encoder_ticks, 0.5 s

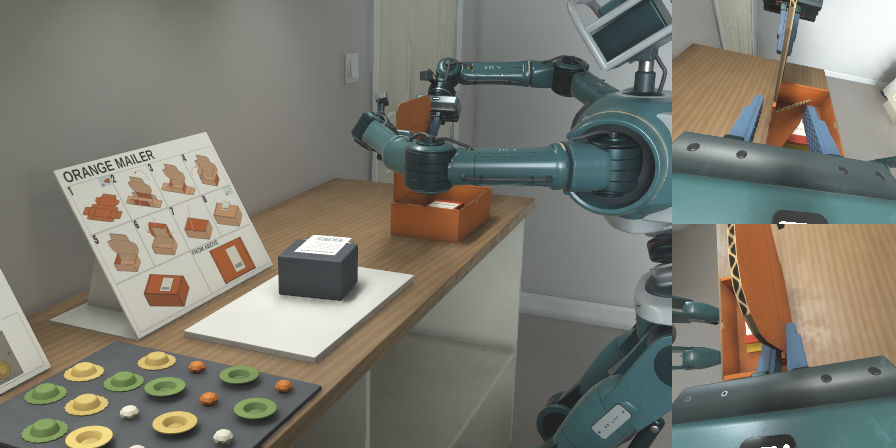R joints 114 50 -114 72 -31 76 -76, 540 -225 188, 1 71 -71, 100 -1 0, 8. L joints 90 29 -87 80 -33 45 -66, 533 -53 194, -1 -94 -34, -100 3 -4, 50. Torso joints 356. Base. Camera -137 1731 548, 41 -87 -27, -90 -43 0
3342,2613,755,2870,1697,2914,1186,8,3067,2379,1062,2957,1669,2565,1295,50,356,0,0,2048

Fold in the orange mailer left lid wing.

3343,2614,754,2874,1695,2909,1190,1,3066,2367,1064,2937,1669,2572,1293,0,356,0,0,2048
